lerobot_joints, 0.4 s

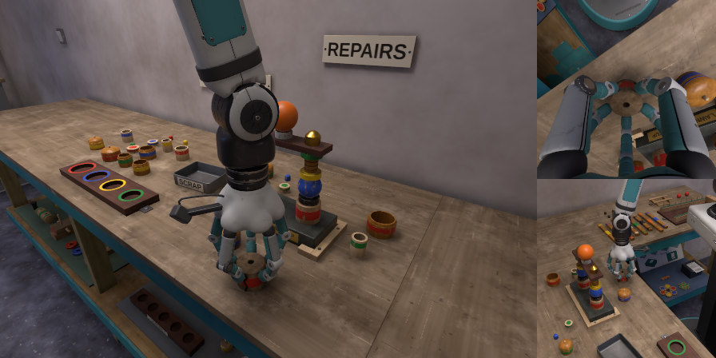R joints 13 37 127 0 16 -31, 447 -89 44, 0 0 -100, 95 30 0, 47, tips 0 -33 146, 31 -10 146, 18 25 147, -18 25 147, -31 -10 146. Torso joints 786. Base. Camera 232 -396 387, 57 69 -45, 77 -64 -1
{"j1.pos": 13.2, "j2.pos": 36.8, "j3.pos": 126.6, "j4.pos": 0.4, "j5.pos": 16.4, "j6.pos": -31.2, "grip.pos": 30, "thumb_x.pos": 0.0, "thumb_y.pos": -32.7, "thumb_z.pos": 146.3, "index_x.pos": 30.9, "index_y.pos": -10.0, "index_z.pos": 146.5, "middle_x.pos": 18.0, "middle_y.pos": 25.3, "middle_z.pos": 146.9, "ring_x.pos": -18.0, "ring_y.pos": 24.6, "ring_z.pos": 146.8, "little_x.pos": -31.1, "little_y.pos": -10.1, "little_z.pos": 146.4, "t1.pos": 786.2, "forward.pos": 0.0, "left.pos": 0.0, "turn_left.pos": 0.0}

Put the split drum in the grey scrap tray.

{"j1.pos": 13.2, "j2.pos": 36.8, "j3.pos": 126.6, "j4.pos": 0.4, "j5.pos": 16.4, "j6.pos": -31.2, "grip.pos": 18, "thumb_x.pos": 0.0, "thumb_y.pos": -22.4, "thumb_z.pos": 142.3, "index_x.pos": 16.0, "index_y.pos": -5.2, "index_z.pos": 140.9, "middle_x.pos": 8.4, "middle_y.pos": 12.0, "middle_z.pos": 140.0, "ring_x.pos": -8.9, "ring_y.pos": 11.9, "ring_z.pos": 140.0, "little_x.pos": -17.2, "little_y.pos": -5.4, "little_z.pos": 140.8, "t1.pos": 786.3, "forward.pos": 0.0, "left.pos": 0.0, "turn_left.pos": 0.0}
